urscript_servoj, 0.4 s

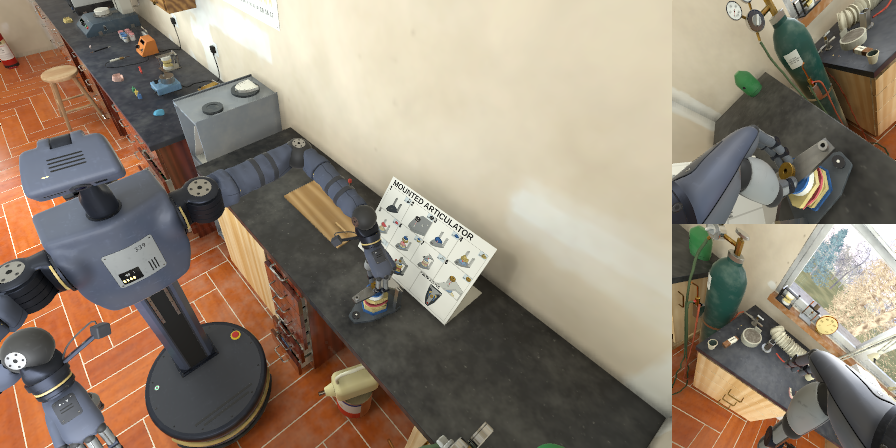R joints 92 54 -65 126 -109 98 -113, 472 -189 1169, 0 0 -100, 100 0 0, 96, tips 15 -12 123, 21 106 124, 4 106 125, -13 107 122, -28 104 102. L joints 81 94 -91 97 96 -44 -11, 470 528 984, -1 0 -100, -98 18 1, 17, tips 16 -30 124, 23 -61 125, 7 -63 125, -10 -43 56, -22 -42 51. Torso joints 736. Base. Camera 925 10 1973, -54 43 -73, 64 77 -1
servoj([1.6087, 0.9354, -1.1427, 2.2043, -1.8983, 1.7096, -1.9717]) # right
rq_move(0) # right
set_thumb([0.015, -0.012, 0.123]) # right
set_index([0.021, 0.106, 0.124]) # right
set_middle([0.004, 0.106, 0.125]) # right
set_ring([-0.013, 0.107, 0.122]) # right
set_little([-0.028, 0.104, 0.102]) # right
servoj([1.4078, 1.6419, -1.5910, 1.6878, 1.6779, -0.7594, -0.1978]) # left
rq_move(211) # left
set_thumb([0.016, -0.030, 0.124]) # left
set_index([0.023, -0.061, 0.125]) # left
set_middle([0.007, -0.063, 0.125]) # left
set_ring([-0.010, -0.043, 0.056]) # left
set_little([-0.022, -0.042, 0.051]) # left
set_torso([0.736])
set_base([0.000, 0.000, 0.0000])

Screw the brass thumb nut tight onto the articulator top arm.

servoj([1.5991, 0.9336, -1.1421, 2.2052, -1.9067, 1.7085, -1.9711]) # right
servoj([1.4187, 1.4930, -1.6010, 1.3502, 2.1980, -1.0921, -1.2001]) # left
rq_move(251) # left
set_thumb([0.018, -0.058, 0.113]) # left
set_index([0.021, -0.045, 0.119]) # left
set_middle([0.006, -0.050, 0.120]) # left
set_little([-0.021, -0.041, 0.051]) # left
set_torso([0.738])
set_base([0.000, 0.000, 0.0003])
